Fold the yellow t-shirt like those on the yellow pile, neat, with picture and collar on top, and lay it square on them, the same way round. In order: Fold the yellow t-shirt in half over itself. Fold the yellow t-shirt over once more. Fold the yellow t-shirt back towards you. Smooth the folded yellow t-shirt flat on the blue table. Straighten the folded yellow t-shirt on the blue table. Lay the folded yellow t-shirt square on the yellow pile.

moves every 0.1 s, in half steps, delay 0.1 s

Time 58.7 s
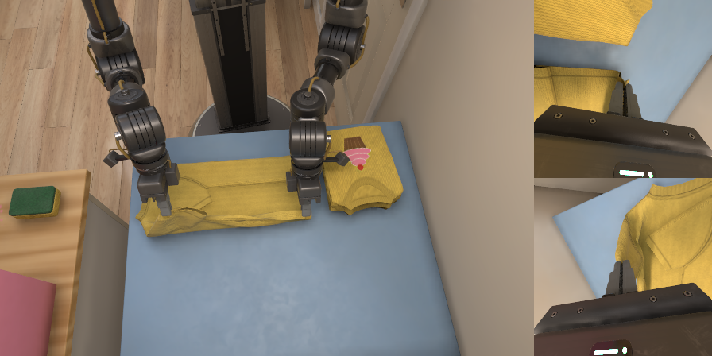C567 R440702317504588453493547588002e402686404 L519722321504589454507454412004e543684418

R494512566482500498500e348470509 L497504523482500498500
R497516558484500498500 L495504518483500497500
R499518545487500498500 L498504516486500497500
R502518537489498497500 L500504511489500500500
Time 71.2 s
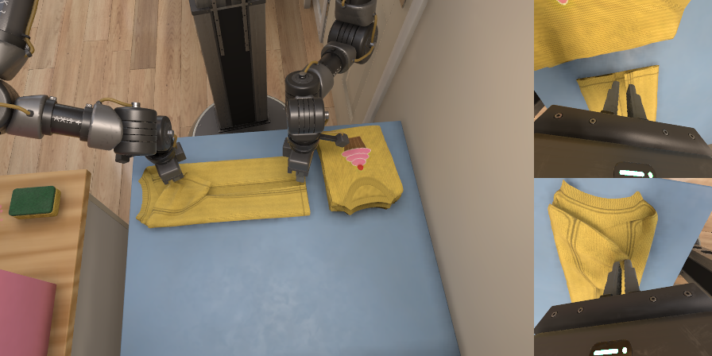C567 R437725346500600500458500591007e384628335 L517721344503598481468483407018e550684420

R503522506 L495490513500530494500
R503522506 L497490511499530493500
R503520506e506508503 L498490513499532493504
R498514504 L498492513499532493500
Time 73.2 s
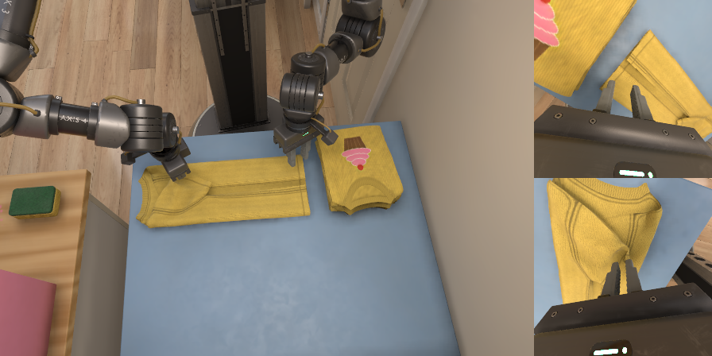C567 R442723346501600501442500582010e389626332 L515715353504597478415491449030e555684426

R557490487503466500503 L498490513499532493500
R567488483501466499506 L495492513499532493504
R575486483503466497500e573484483 L497492511499530493500
R580486482503468497503 L497492511500526494500
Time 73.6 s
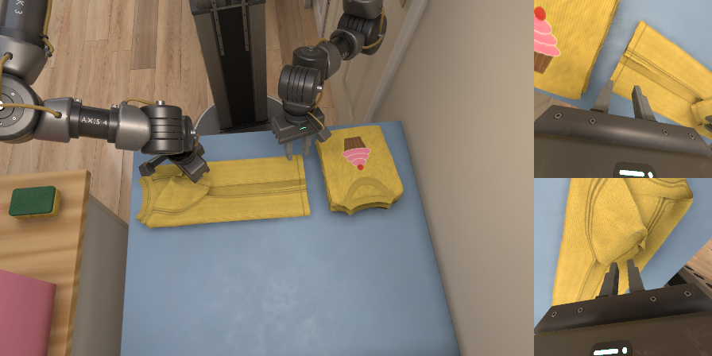C567 R451721344501600502427499568016e398625330 L514713355503597476406495466034e555685427

R581486481501468499500 L498492510499522496500
R581486481501466499503 L498494510500520497500
R581486481501466499500 L498494507500518497500
R581486481501468499503 L498494507500516497503
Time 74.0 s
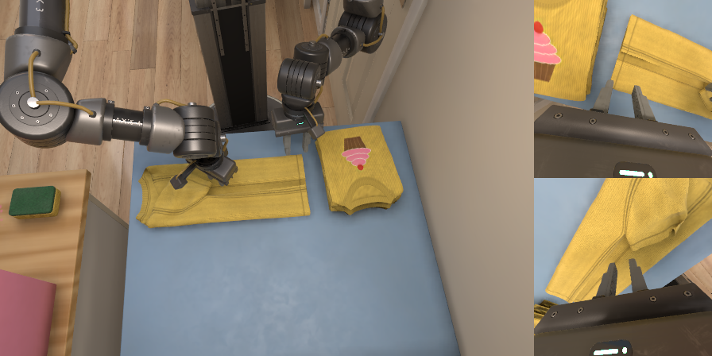C567 R467719340501600504413499550022e413622328 L514712357502597475402498482034e556685429

R581486481501468499500 L497496506500512497500
R581486481501466499503 L498498504500510497500
R583486479501466499500
R581486481501466499503
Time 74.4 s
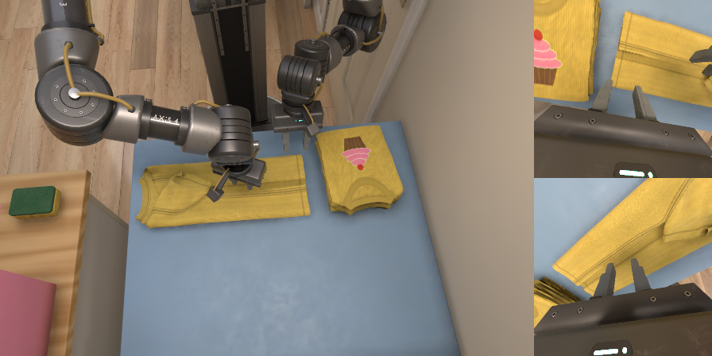C567 R483716336501600506404499529028e429619328 L514711358502597475400500491037e555685430

R582486482503468497500
R581484481503468497500
R577486482501466499500
R571488482501468499504
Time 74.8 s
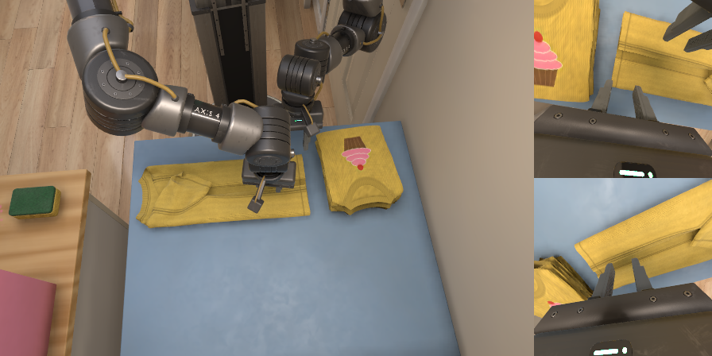C567 R499713332500600508400500507031e446616332 L514711358502597475400500492037e556685430

R561490486501480499500
R553490486
R541492491 L499500501
R531494492
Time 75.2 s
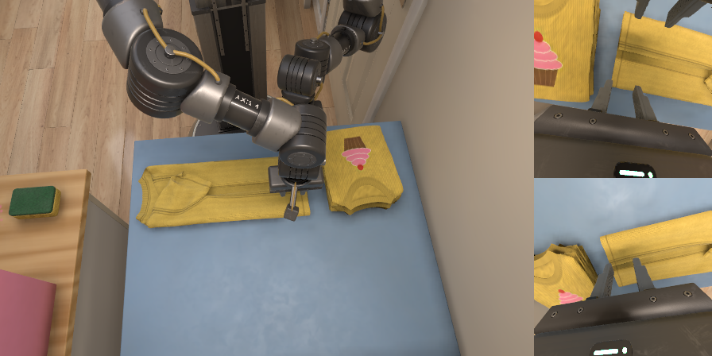C567 R512711329499600510400500492035e461614339 L514711358502597475400500492037e556685430

R516498496
hold
hold
hold
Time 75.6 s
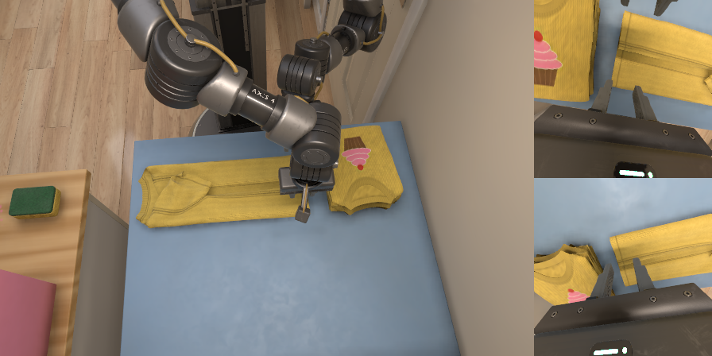C567 R516710328499600509400500492035e466614342 L514711358502597475400500492037e556685430

R500500500
hold
R501510501e503504500 L500510500e500510500
R500526500e503520500 L500526500e500528500
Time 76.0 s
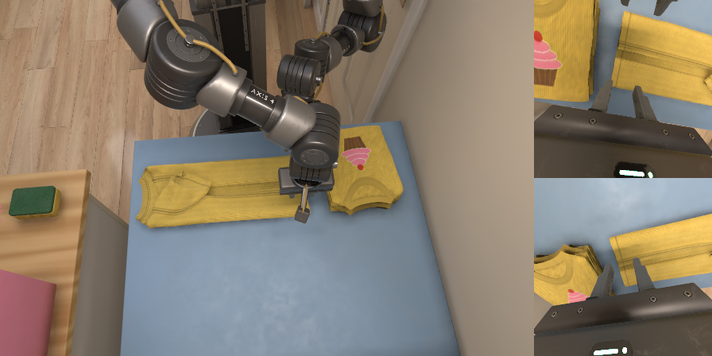C567 R516710328500600509400500492035e466614342 L514711358502597475400500492037e556685430

R500544500e503540500 L500544500e501542501
R500552500e503552503 L500552500e501548504
R500556500e504554504 L500556500e501546504
R500550500e503548503 L500550500e500546503
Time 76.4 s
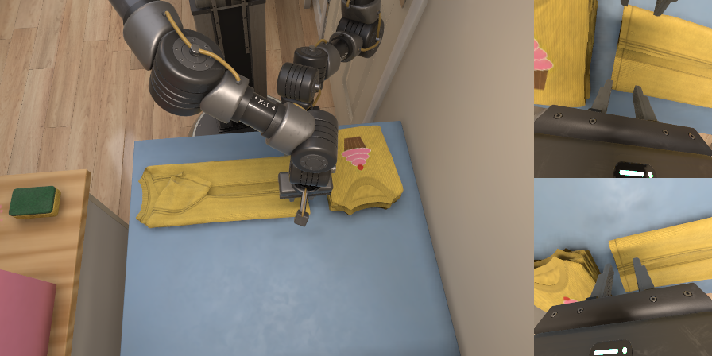C567 R516718328500600509400500492035e466620342 L514718358502597475400500492037e556692430

R500534500e497538497 L500534500e500544497
R500516500e496522493 L500516500e500532494
hold
hold
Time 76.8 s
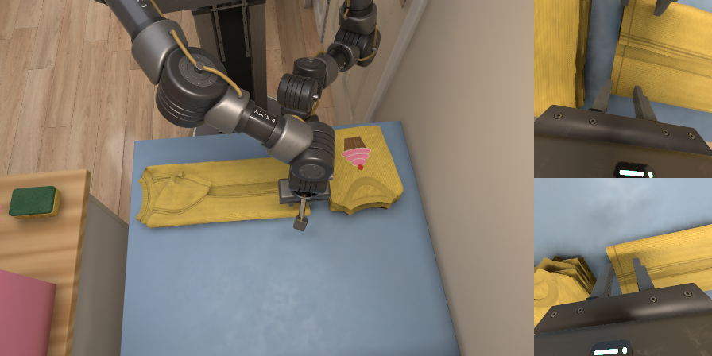C567 R516725328499600509400500492035e466628342 L514726358502597475400500492037e556700430

hold
hold
hold
R500508500 L500506500
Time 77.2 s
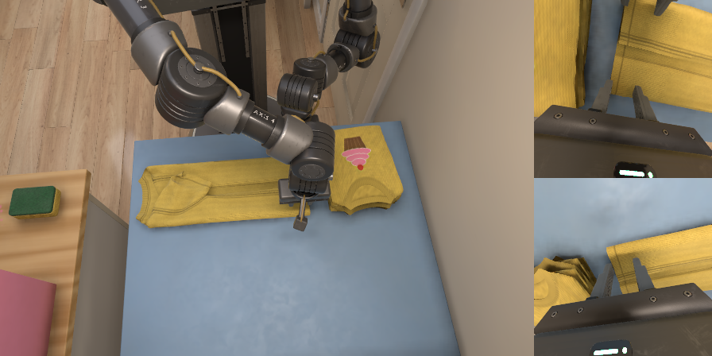C567 R516725328500600509400500492035e466628342 L514726358502597475400500492037e556700430

R499514501 L499512499
R499520501499500501500 L499518499499500499500
R497522500 L499518499
R499522499 L500518500497500500500
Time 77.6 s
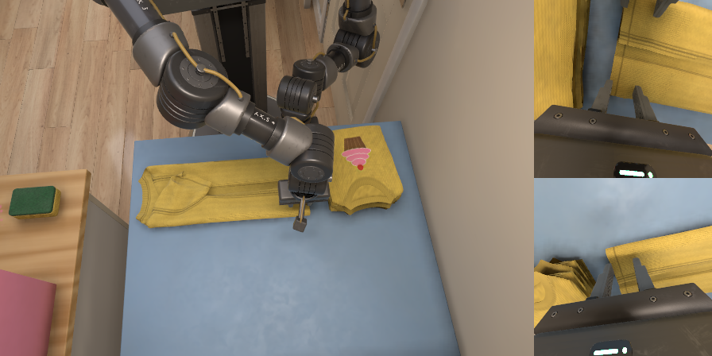C567 R516727328499600509400500492035e466630342 L514728358502597475400500492037e556701430

R500520500 L500514500
R500512500 L500510500
hold
L499500501500500500497
